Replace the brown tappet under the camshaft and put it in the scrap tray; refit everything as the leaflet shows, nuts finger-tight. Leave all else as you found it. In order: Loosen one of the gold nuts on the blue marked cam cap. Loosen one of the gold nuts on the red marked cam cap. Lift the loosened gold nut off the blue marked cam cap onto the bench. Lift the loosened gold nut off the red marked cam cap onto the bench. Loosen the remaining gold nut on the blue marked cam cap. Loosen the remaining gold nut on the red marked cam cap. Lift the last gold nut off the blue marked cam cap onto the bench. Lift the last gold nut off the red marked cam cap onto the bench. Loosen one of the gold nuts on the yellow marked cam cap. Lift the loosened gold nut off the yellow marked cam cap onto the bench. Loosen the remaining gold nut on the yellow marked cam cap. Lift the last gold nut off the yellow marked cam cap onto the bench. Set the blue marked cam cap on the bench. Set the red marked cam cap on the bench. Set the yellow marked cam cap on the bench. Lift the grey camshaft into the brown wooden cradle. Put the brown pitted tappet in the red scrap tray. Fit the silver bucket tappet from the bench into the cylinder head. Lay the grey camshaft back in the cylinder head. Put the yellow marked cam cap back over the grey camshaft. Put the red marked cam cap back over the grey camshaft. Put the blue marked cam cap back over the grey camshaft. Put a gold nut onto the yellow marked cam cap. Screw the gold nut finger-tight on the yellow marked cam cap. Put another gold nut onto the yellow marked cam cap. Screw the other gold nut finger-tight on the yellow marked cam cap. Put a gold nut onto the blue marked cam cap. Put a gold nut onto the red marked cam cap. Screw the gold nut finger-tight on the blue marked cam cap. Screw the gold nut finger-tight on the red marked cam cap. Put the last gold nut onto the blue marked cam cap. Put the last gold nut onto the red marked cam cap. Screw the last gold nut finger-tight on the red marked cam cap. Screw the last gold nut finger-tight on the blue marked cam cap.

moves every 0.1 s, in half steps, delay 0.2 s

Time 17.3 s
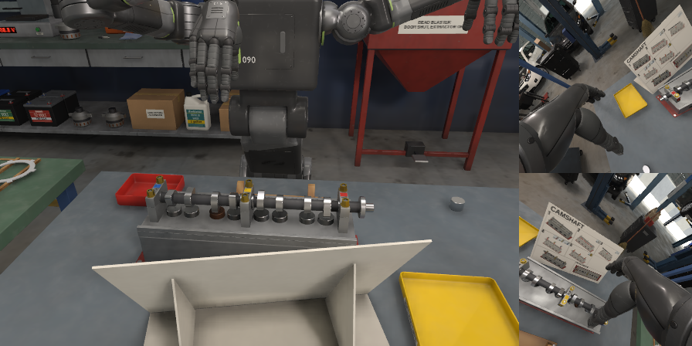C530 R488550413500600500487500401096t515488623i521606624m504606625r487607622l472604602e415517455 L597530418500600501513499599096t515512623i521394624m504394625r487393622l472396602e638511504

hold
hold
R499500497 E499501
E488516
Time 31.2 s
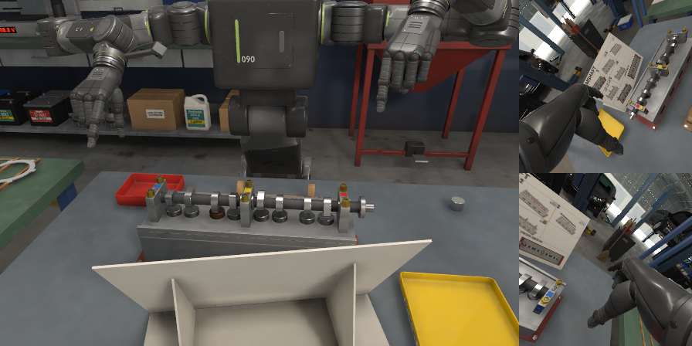C530 R425577420497597474488474404072t515488623i515605624m506544574r490540566l479539560e371543509 L562557412500600500560500580072t515512623i515395624m506456575r490460566l479461560e636536475

R508506501502516500500t500512501i500484497 L490518499500542500500t500488501i500516497
R510510501504520499500t500513501i500488494e509500462 L488524498500554500500t500487501i500512494
R512512500504526499500i500489487 L486528498500564500500t500490500i500511487
R514512500506532499500t500506497i501489485 L484530498500570500500i501511485
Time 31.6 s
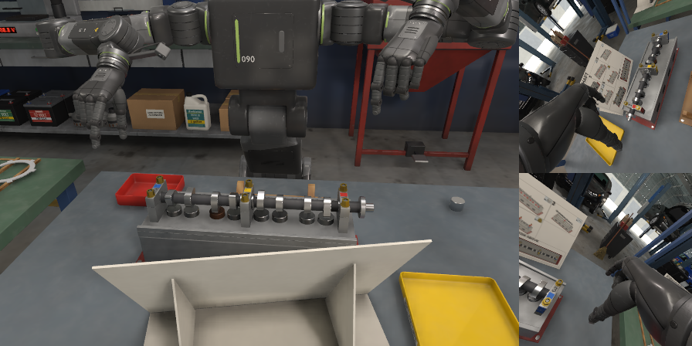C530 R426578421495597475481475405055t515497625i515589624m506544574r490540566l479539560e371544507 L561559412500600500575500566056t515505625i515411624m506456575r490460566l479461560e635537475

R516516502506536499500t500507492i501489489 L482532498500574500500t500498497i501511488e479508463
R516518502508538497500t500511484i501490494 L482532498500576500500t500495493i501510495
R519518503506540497500t501510485i501491499 L484532500500576500500t501490485i501509499
R519518503506540497500t501511489i501495500 L484532500500574500500t501489484i501505500
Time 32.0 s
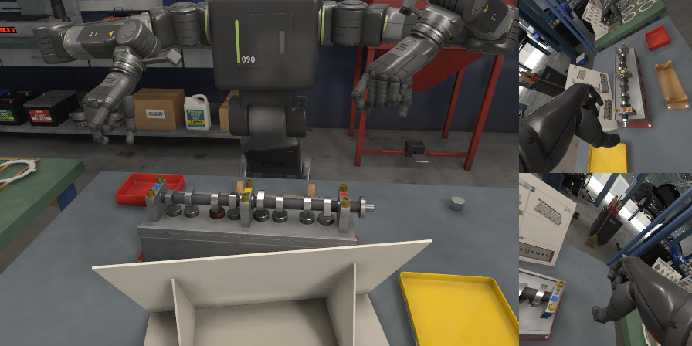C530 R429581421492598481460479411037t515507620i516576608m506544574r490540566l479539560e374545496 L558566412500600500597500524040t515496624i516425608m506456575r490460566l479461560e633540470

R519520503506540497500t501510495i500495500 L482532500498574500500t501490488i501505500
R519520503508542497500t501511498i500497500e539502434 L482532500498574500500t500491494
R519518503505540495500t500505499i500497499e538486440 L482532502500574500500t501490498e453510450
R519516503505540495500t501508497i502490495m500500498r500501498l500501498e535472447 L484532504500574500500t500495499i500503499
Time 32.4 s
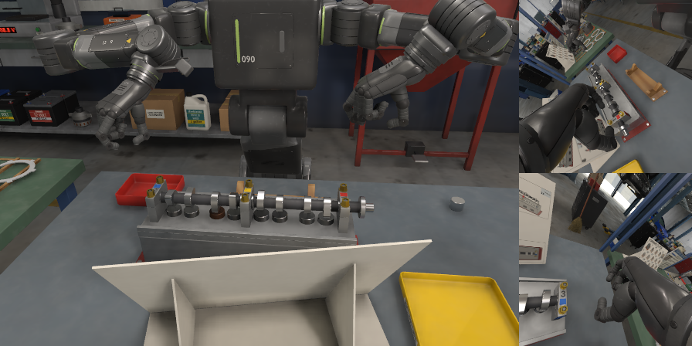C530 R432584422490599486440483422022t516519607i517569608m506544574r490540566l479539560e381548483 L555572412500600500598500480025t516484608i517431608m506457575r490460566l479461560e626543460

R519516503505540495500t500498500i500499500m500500501r500501500l500501500e536462451 L484530502500574500500t501491497i502511495m500500497r500500498l500500498
R519516505503542495500t501501500m500500501e538452452 L482532502500574498500t500501500i499500500m500500499r500500499l500499500
R519516505503542495500t500503500i500498501m500500501r499500500l500499500e538452456 L482532502500574498500t500498500i499498501m500500501r500500501l500500501
R517516506503540494500t501513496i502488495m500500497r500500497l500500498e539460462 L482532504500574500500m500500502r500500501l500500501e446494461
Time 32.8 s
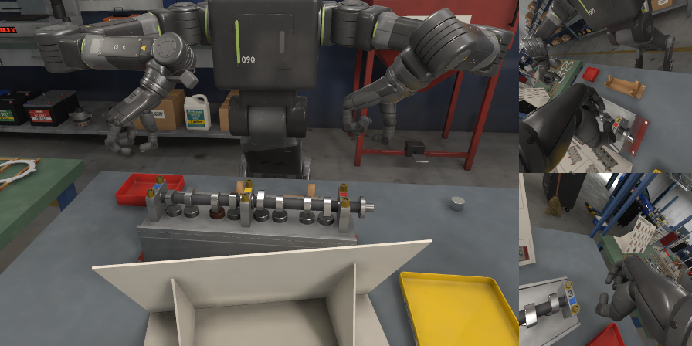C530 R436589422490599493418488444011t517527605i518563606m506543574r490540565l479540559e389544472 L551579412499600500571501430010t517473605i519439605m506457573r490460565l479461559e616545450

R519518503503540494500t500501500i500501500m500500499r500499500l500499500e538470467 L484532504498574500500e448470463
R519516503503540494500i499506502m500500501r500500501l500500501e536472469 L484530504498574500500t501499500i500499500e449458467
R519518505503540494500e534478469 L484530504500576500500e448458471
R517516506501540494500e531484474 L484530502500574500500e446454473
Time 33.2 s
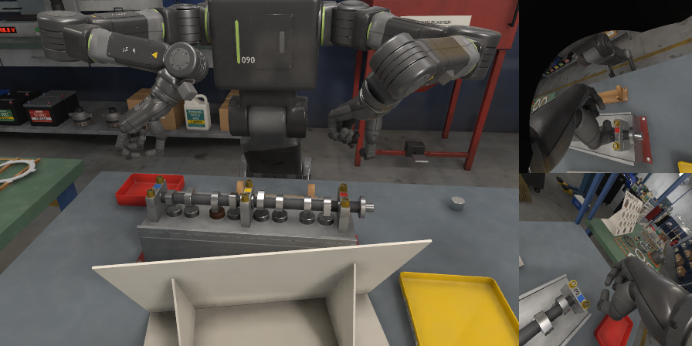C530 R440593423493600498405492469003t518533604i519559605m506543573r490540565l479539559e396535464 L548586412500600500528500404012t517473606i517435608m506457574r490460566l478461560e606544441

R517516504501536494500t500499501e528486480 L486530502498574500500e446454475
R515514504499532494500e524484485 L486532502498574500500e447454479
R513510504499528494500e522480487 L486528504500568500500e447456485
R510508503499524496500e521478489 L488524504500558500500e458472488
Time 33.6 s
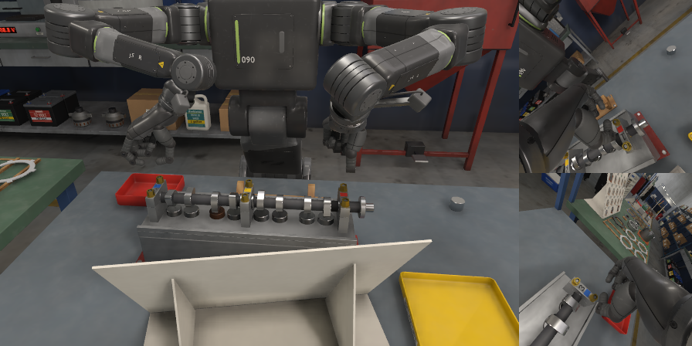C530 R444597423497600500400497495011t517528606i517566608m506543574r490540566l478539560e403532459 L545593412500600500477500403012t518472606i518434608m506457574r490460566l478461560e595536436

R508506503499518496500e517482492 L492520503500544500500e475492493
R506502501500512498500e511486494 L494514503500530500500e481504495
R505500503 L498508502500516500500e492502497
R502500502
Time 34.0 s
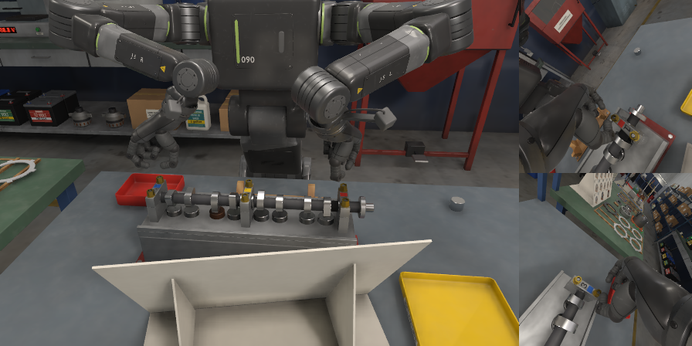C530 R446598424500600500401500510011t517528607i517566608m506543574r490540566l478539560e407528457 L543598412499600500444500417012t518472606i518434608m506457574r490460566l478461560e587530434

hold
hold
hold
hold
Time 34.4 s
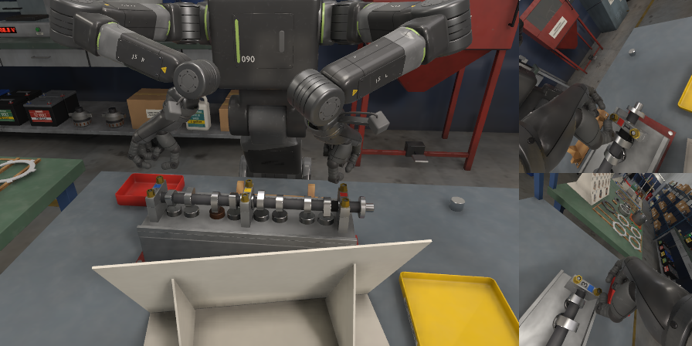C530 R446599424500600500401500511011t517528607i517566608m506543574r490540566l478539560e408527457 L543598412500600500440500420012t518472606i518434608m506457574r490460566l478461560e586530433

hold
R501496504
L502498502
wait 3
R500514502500502498500e506498497 L500514502
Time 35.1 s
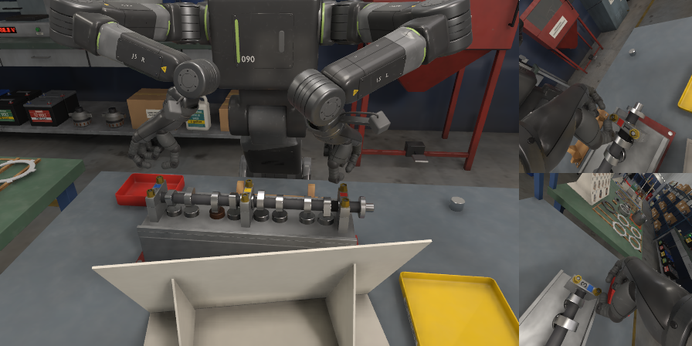C530 R446598424500600500401500511011t517528607i517566608m506543574r490540566l478539560e408527457 L543598412500600500440500420012t518472606i518434608m506457574r490460566l478461560e587530433

R501530504e511494494 L500530502
R501540504e513500492 L501540504
R500534502 L500534502498500498500
R500522502 L501522504
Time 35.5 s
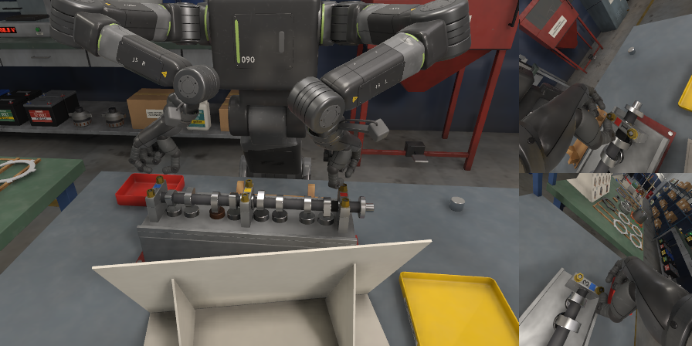C530 R446602424500600500401500512011t517528607i517566608m506543574r490540566l478539560e408526456 L543603412500600501440500420012t518472606i518434608m506457574r490460566l478461560e586532433

hold
L500498502
R501498504
hold
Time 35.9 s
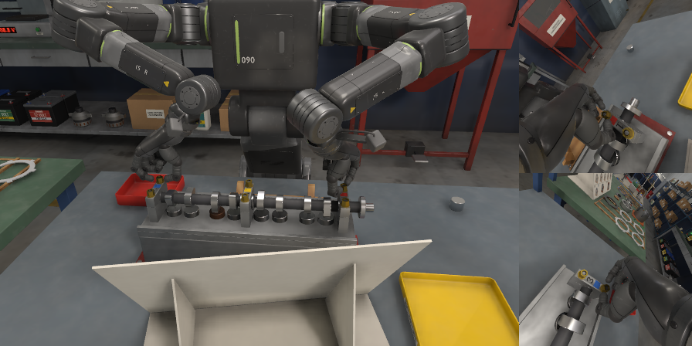C530 R446606424500600500401500512011t517528607i517566608m506543574r490540566l478539560e410528455 L543607412500600500440500420012t518472606i518434608m506457574r490460566l478461560e586534433

Rt500505500i501495500 Lt500495500i501505500
hold
Ri500495500 Li500505500
Rt500502500i500495500 Li500505500
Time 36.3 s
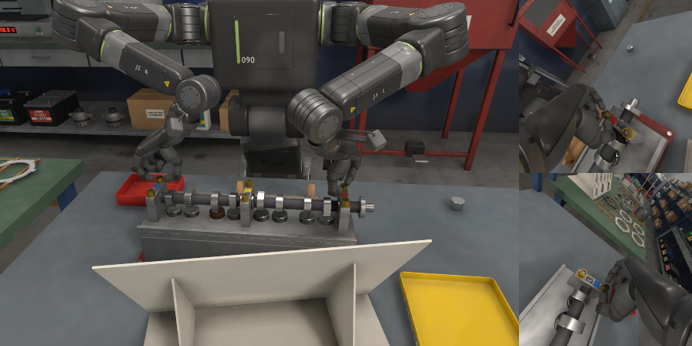C530 R446607424500600500401500512008t517530607i518564608m506543574r490540566l478539560e410528455 L543606412500600500440500420009t518470606i518436608m506457574r490460566l478461560e586534433

Ri500495500 Li500505500
Rt500496500i501495500 Lt500499500i501505500
Rt500499499i500499499 Lt500501500i500501499
Rt501507496i502493495m500500498r500500498l501500498 Lt500494497i501507496m500500498r500500498l501500499
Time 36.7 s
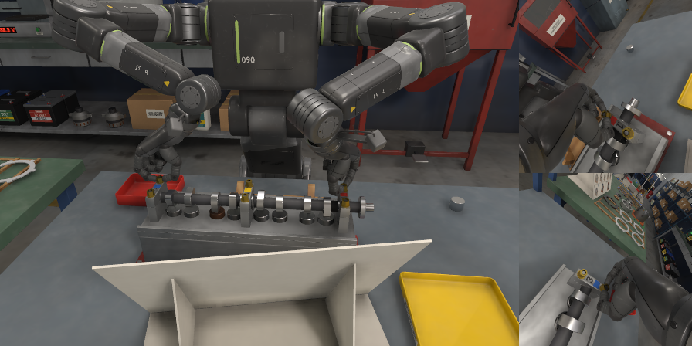C530 R446606424500600500401500512003t517533607i518559608m506543574r490540566l478539560e410528455 L543606412500600500440500420003t518467606i518441608m506457574r490460566l478461560e586534433

Rt502516493i503487491m500500497r500500497l501500497 Lt502487493i503513492m500500497r500500497l501500497
Rt502519490i504483488m500500497 Lt502482489i504517488m500500497
Rm500500497r500500497l501500497 Lt502483490m500500497r500500497l501500497
Rt502518490i504481488m500500497r500500497 L502496502500500502500t502481490i504519488m500500497r500500497l501500497
Rm500500497l501500498 Lm500500497
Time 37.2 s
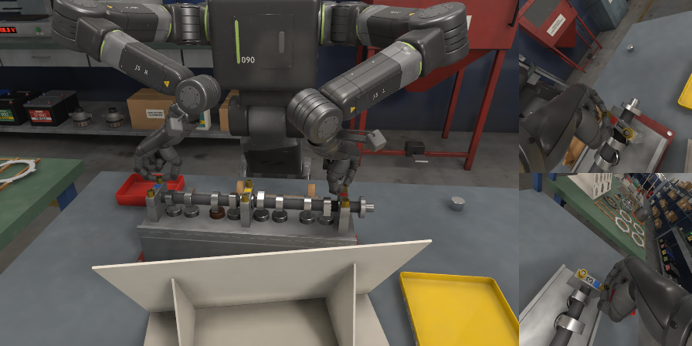C530 R446607424500600500401500512002t518534606i518558608m506543572r490540563l479539557e410528455 L543606412500600500440500420001t518466605i518442608m506457572r490460563l479461557e586534433

Rt502518489i504481487m500500497r500500497l500500498 Lm500500497r500500497l500500498
Rm500500497l500500498 L502498500500498500500t502481489i504519487m500500497r500500497l500500498
hold
R500498500500494500500m500500497r500501498l500501498 L502498500500494500500m500500497r500499498l500499498
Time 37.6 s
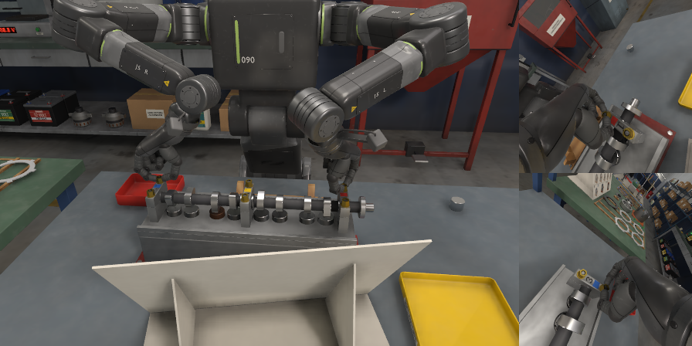C530 R446606424500600500401500512001t518534606i519557608m506544568r490540561l479539555e410528455 L543606412499600500440500420001t518466606i519442609m506457568r490460561l479461555e586534433

R500498500500486500500 L500498500500486500500
R500498500500478500500 L500498500500478500500
R500498500500472500500m500501498r500501498l500501499 L500498500500472500500m500499498r499499499l500499499
R500498500500470500500 L500498500498470500500e506500501
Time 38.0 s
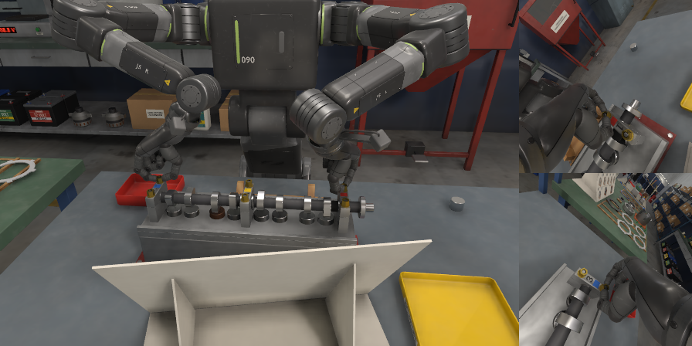C530 R446606424500600500400500506001t518534606i519558608m506544565r490541558l479540552e409528456 L543606412500600500445500416001t517466606i518442609m506456565r491460558l479460552e586535433

R500498500500468500500 L500498500498470500500
R500498500500466500500m500501499r499501499l500501499 L498498500498468500500i504519486m500499499r500499499l500499499
R500498500500462500500 L498498500500462502500
R500498500500456500500 L498498500500456502500
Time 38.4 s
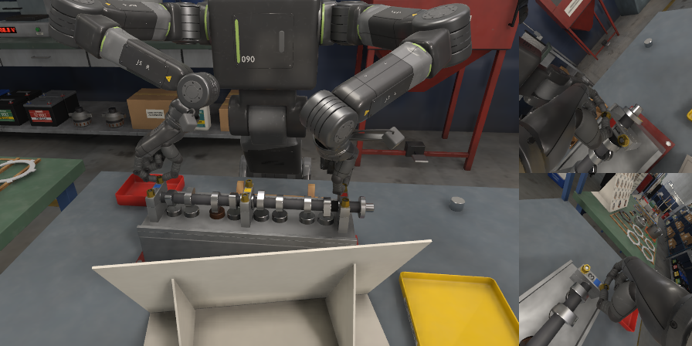C530 R446606424500600500401500486002t519534606i518558608m506545563r490541556l478541551e408526457 L544606412500600500463500407002t515466607i519442609m506455563r490459557l478459551e588535433

R500498500500446500500 L498498500500448502500e525504509
R500498498500432498500e466482531 L498498500498432500500
R500498498500416498500 L500498498498414500500
R500500498500402498500 L502498498500402500500
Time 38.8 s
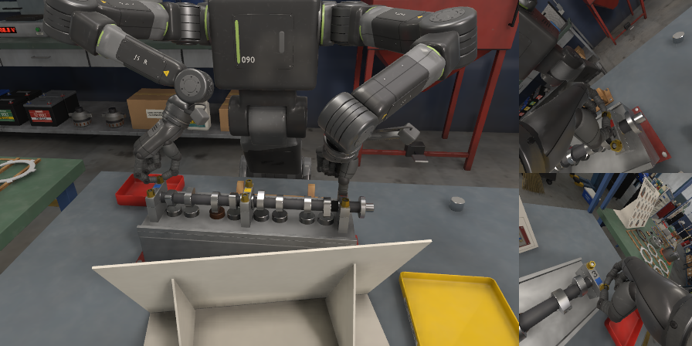C530 R446606424500600500410500456002t518534606i519558608m506545562r490542556l478542551e404525460 L543606412500600500494500400002t517465606i519442609m506455562r490458556l478458551e592537434

R502500498500392500500e418516578 L502498498500394500500e574502542
R502500498500388500500e414536591 L502498498500390500500
R502500500500388500500 L502498498498388500500
R502498500498392498500 L504498499498392500500e579488560
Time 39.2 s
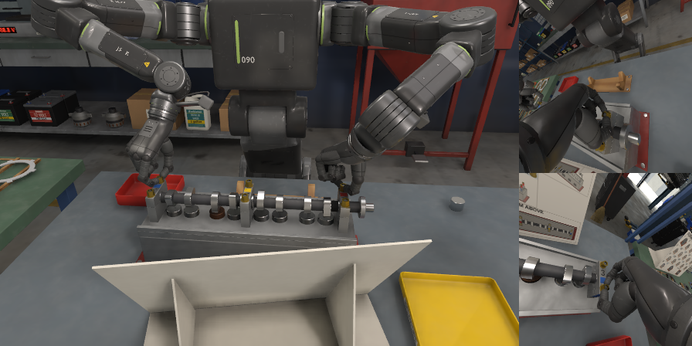C530 R446606424500600501458501409002t518534606i519557608m506545562r490542556l478542551e392524471 L543606411500600500558500419002t517465606i519442609m506455562r490458556l478458551e603537440

R504500499500400498500 L504498499498400500500
R504500501500408498500e483476539 L504498499500410502500
R504500501500424500500 L502498502500426502500
R504500501500440500500 L502498502500440500500
